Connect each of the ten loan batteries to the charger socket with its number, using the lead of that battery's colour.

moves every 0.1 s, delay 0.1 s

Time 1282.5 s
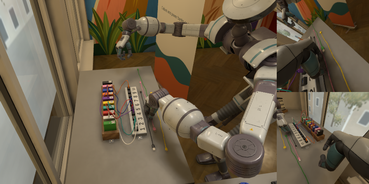C538 R478686582523593470429495430009t524537633i526579635m508555593e582662662 L516720475479598497516500401004t524459633i526425635m508446593e591653357

L506490501501499500500i499498501
L502482501501497500500
L500485500501491499500i500500499
L500494500502486499500
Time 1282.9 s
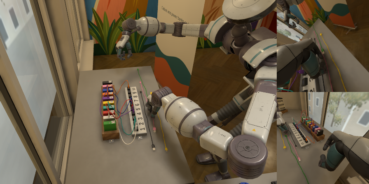C538 R478686582523592470429495430009t524537633i526579635m508555593e582662662 L518715475479598497519501402005t524459633i526423636m508446593e592652356

L501500500502483499500i500501499e505502497
L501500499502482499500
L501500499502481498500
L501500500503481498500
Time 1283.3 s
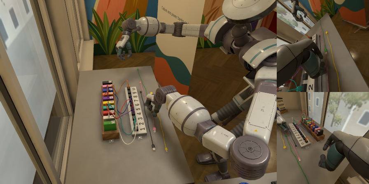C538 R478686582523592470429495430009t524537633i526579635m508555593e582662662 L519714475483598495543503410004t524459633i526424635m508446593e594654355

L501501500503481499500
L501501500502481499500
L501501500502481499500
L501500500502482499500
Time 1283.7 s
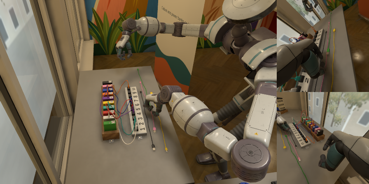C538 R478686582523593470429495430009t524537633i526579635m508555593e582662662 L519714475487599495567504426004t524459633i526424635m508446593e595659356

L500501499502482499500e499509504
L500501500502481499500
L501501500502481499500
L501502500502481498500
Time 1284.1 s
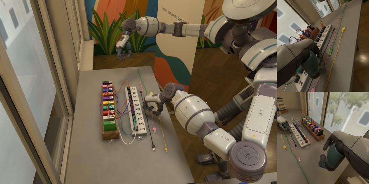C538 R478686582523593470429495430009t524537633i526579635m508555593e582662662 L519715474491599495585505447004t524459633i526424635m508446593e595663358

L501502500502482498500
L501502500501482499500e492510509
L501502500501481499500
L501501499502481499500
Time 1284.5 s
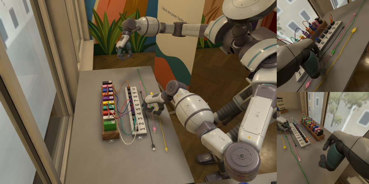C538 R478686582523593470429495430009t524537633i526579635m508555593e582662662 L520716474494600496596504472004t524459633i526424635m508446593e592668362

L501502499502481498500
L501502499502482498500e490510512
L500503500501482499500
L501503500501483499500
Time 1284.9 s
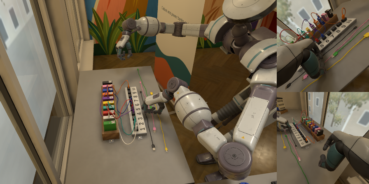C538 R478686582523593470429495430009t524537633i526579635m508555593e582662662 L520716474498600499600502499004t524459633i526424635m508446593e589673366

L501502500501486499500
L501501500501490499500
L500501499500494499500
hold
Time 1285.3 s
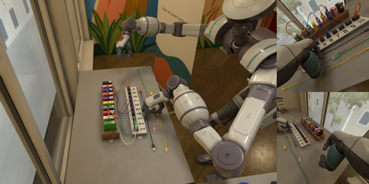C538 R478686582523593470429495430009t524537633i526579635m508555593e582662662 L521717474499600501598501518004t524459633i526424635m508446593e587677370

hold
hold
L500501501
L499503501499501500500
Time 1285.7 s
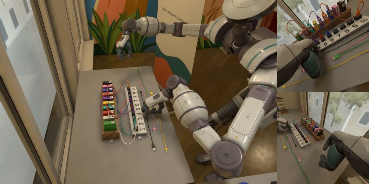C538 R478686582523593470429495430009t524537633i526579635m508555593e582662662 L521717474500600500598500519004t524459633i526424635m508446593e586677370

L499504501
L499505500
L499506500e499499500
L500506500
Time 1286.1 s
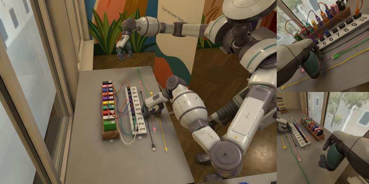C538 R478686582523593470429495430009t524537633i526579635m508555593e582662662 L520720474500600500598500518004t524459633i526424635m508446593e586677370

L500505500
L500506500
L501499500
L501499500
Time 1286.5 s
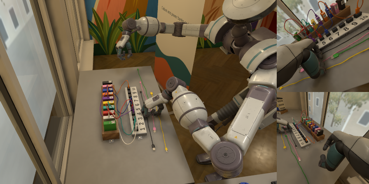C538 R478686582523593470429495430009t524537633i526579635m508555593e582662662 L520720474499600500598501518004t524459633i526424635m508446593e586678370

Li500500501
hold
hold
hold
Lt500497500i500503500
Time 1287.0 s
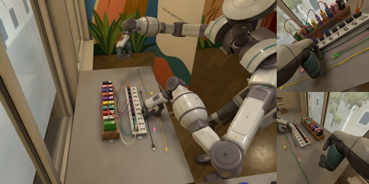C538 R478686582523593470429495430009t524537633i526579635m508555593e582662662 L520720474500600500598501518004t524459633i527424636m508446593e586678370

Lt500495500i500505500
hold
Lt500496500i500505500
Lt500497500i500505500
Lt500497500i500505500
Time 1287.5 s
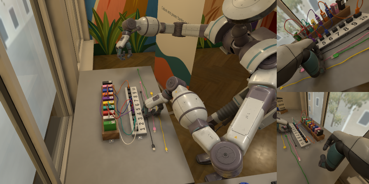C538 R478686582523593470429495430009t524537633i526579635m508555593e582662662 L520720474500600500598500518000t524454633i527430635m508446593e586678370

Lt500496500i500504500
L500501500t500496500
Lt500496500i500504500
L500502500t500495500i501505499
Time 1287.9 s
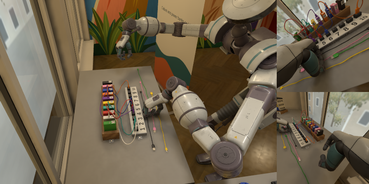C538 R478686582523593470429495430009t524537633i526579635m508555593e582662662 L520720474500600500598500518000t524451634i528434636m508446593e586678370

L500502500t500500499i500502499
Lt501497498i501503498m500500499
Lt501495497i501505497m500501496
L500497501t501492496i501507496
